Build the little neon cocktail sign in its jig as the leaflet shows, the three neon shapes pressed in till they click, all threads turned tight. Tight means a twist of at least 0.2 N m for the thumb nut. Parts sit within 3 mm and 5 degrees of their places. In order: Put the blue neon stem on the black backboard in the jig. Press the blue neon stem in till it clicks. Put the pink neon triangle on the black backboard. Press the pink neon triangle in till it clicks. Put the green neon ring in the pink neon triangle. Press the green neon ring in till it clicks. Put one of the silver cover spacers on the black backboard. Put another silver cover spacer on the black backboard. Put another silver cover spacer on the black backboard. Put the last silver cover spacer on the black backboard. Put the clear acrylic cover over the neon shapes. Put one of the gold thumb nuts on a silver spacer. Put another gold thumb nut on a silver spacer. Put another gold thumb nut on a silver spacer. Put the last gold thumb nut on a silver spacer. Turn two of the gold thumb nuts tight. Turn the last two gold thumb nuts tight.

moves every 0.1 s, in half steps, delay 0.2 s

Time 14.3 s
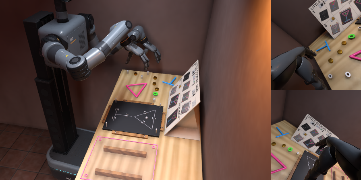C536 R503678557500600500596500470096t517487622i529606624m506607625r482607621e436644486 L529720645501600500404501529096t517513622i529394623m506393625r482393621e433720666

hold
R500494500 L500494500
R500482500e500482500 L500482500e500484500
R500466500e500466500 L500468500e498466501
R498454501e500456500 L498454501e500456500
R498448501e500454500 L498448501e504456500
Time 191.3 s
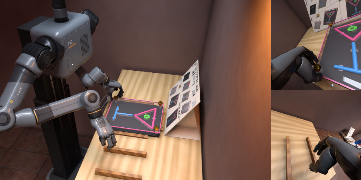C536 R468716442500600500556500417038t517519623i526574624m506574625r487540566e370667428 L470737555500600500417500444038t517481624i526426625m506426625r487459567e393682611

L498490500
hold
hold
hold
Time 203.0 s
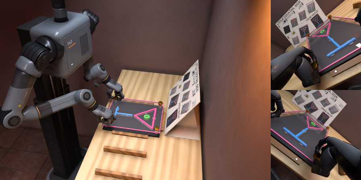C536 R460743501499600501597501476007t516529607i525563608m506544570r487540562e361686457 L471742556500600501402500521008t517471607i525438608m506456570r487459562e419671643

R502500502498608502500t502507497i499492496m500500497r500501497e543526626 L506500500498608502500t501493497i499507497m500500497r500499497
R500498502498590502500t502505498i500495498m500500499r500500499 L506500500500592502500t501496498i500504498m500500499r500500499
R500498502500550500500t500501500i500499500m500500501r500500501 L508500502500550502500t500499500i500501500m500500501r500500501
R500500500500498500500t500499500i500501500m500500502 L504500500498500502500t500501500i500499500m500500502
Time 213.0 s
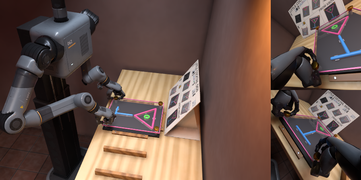C536 R460743500500600499596501529015t516524607i526568609m506544573r487540565e371678437 L471742557500600499406500467015t517476607i526432609m506456573r487460564e411679633

R502498496504458500500t500499500i500499500e543462468 L496500498502458500500t500499500i500499500
R500498500502510502500t501502498i500495497m500500499r500500499 L498500502502510500500t501498498i500506497m500500499r500500499
R496498504500560502500t501508496i500491495m500500497r500500497 L500500504500560500500t501493496i499510495m500500497r500500497
R496498504500592500500t501513495i499487493 L500500504500592500500t502488494i499514493
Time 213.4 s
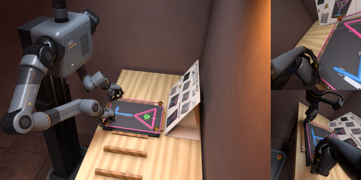C536 R461743500500600500572500569011t517527608i526565609m506544575r487540567e387664421 L471742556500600500430500428011t517472608i526434609m506456575r487460567e401687612

R498496502500606498500i499489495m500500497r500500497 L500500502498606500500i499512494m500500497r500500497e575442631
R498496502498612498500t503512496i499488495m500500497r500500497 L502500500498612500500t501488496i499513495m500500497r500500497
R500496502498612500500m500500497e440568656 L504498500498614500500i499512495m500500497r500500497e612414614
R500496502498612500500t504510496i499489495m500500497r500500497 L504498500498612500500t502489496m500500497r500500497
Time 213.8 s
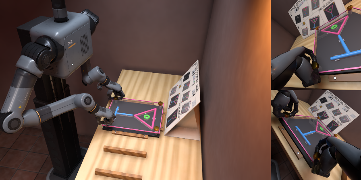C536 R460743500499600501600501509008t515529607i525563608m506544571r487540563e369679439 L471742556500600501401500488008t517471606i526436608m506456572r487460563e411680632

R500498500498612500500t503508497i499490496m500500497r500500497e494546656 L504500498498612500500t502490496i499510495m500500497r500500497e633402569
R500498500498612500500t503506497i500492496m500500497 L504500498498612502500t502491497i499509496m500500497
R500498502498612500500t502505498i499493497m500500497r500501498e541528635 L504500498498614502500t502493497i499507497m500500497r500499498
R500498504498596500500t501503499i499495498m500500499 L504500498498596502500t501496499i500504499m500500499
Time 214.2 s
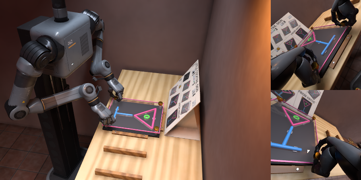C536 R460743501500600501574501432008t516529607i525563609m506544567r487541559e361691472 L471742556501600501424500565008t516471607i525437608m506456568r487460559e436661652

R500496504500552500500t500501500i500499500m500500501r500500501 L504500500498552502500t500499500i500501500m500500501r500500501
R498496502500500500500t500499500i500501500m500500502 L502500498498500502500t499500500i500499500m500500502
R498498498500446500500t500499500i500501500e479496427 L498500498500446500500t499501500i500499500
R498500496500408500500t500498500i500502499 L496500498500408500500t499502500i500498500e388570498
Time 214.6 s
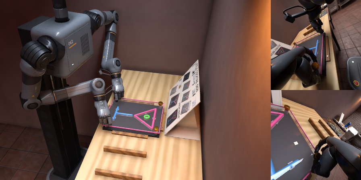C536 R460743501500600500529500404009t516529607i525564610m506544566r487541559e368695495 L472742556500600500468500595010t517472607i526436609m506456567r487459559e459647654

R498500496500390498500t500497500i500502499 L496500498500392500500t500503501i500498500
R500500496500386498500t500495501i501505499m500500502r500500502 L500500500502388498500t500505501i500496500
R502498498502386500500t500496500m500499505r500499504e504448344 L500500502502386500500t500504500e365596431
R502498502502386500500t501498500i500502500m500500505r500499505 L498500500502386500500i500498500
